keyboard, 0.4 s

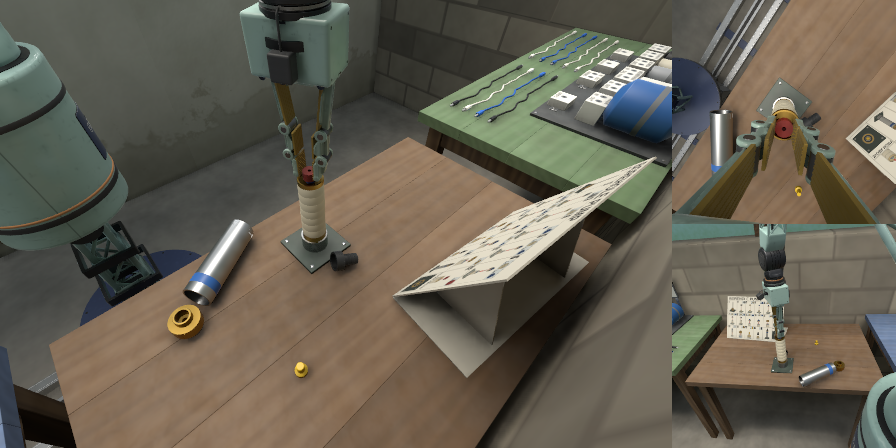R -51 347 461, 0 100 0, 94 0 -34, 26. Camera 584, 0 74 67, 100 0 0

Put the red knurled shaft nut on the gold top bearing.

> f2 e4 x9
